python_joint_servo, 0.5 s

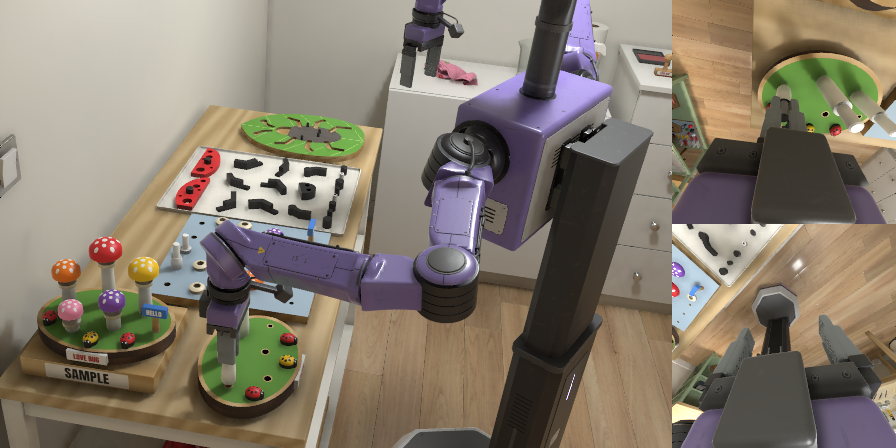R joints 149 43 58 115 99 103 -154, 396 -151 359, 0 0 -100, 0 -100 0, 94. L joints 104 126 71 108 -67 -103 46, 242 619 103, 0 0 -100, 50 -87 0, 13. Torso joints 821. Camera -463 1342 983, 49 -70 -52, -79 -61 8
right.servo_j([2.593, 0.747, 1.007, 2.015, 1.725, 1.802, -2.680])
right.gripper.move(0.094)
left.servo_j([1.813, 2.191, 1.245, 1.876, -1.178, -1.804, 0.797])
left.gripper.move(0.013)
torso.move(0.821)

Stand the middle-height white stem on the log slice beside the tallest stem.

right.servo_j([2.591, 0.746, 1.007, 2.015, 1.725, 1.801, -2.679])
left.servo_j([1.829, 2.194, 1.209, 1.870, -1.207, -1.775, 0.781])
left.gripper.move(0.000)
